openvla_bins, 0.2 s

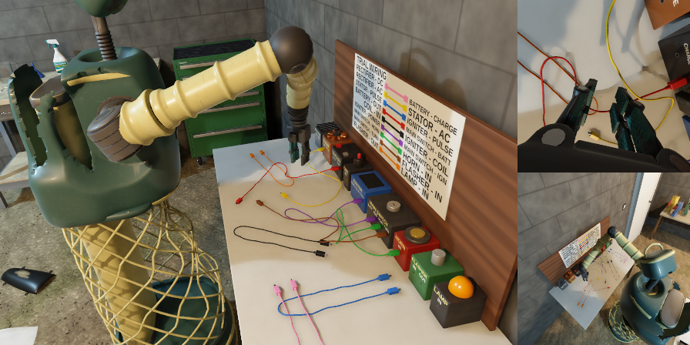R 168 -59 1559, 9 85 52, 81 24 -54, 34. Base. Camera 850, -9 -86 -51

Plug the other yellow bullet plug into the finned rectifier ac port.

117 145 110 123 79 98 78 128 128 128
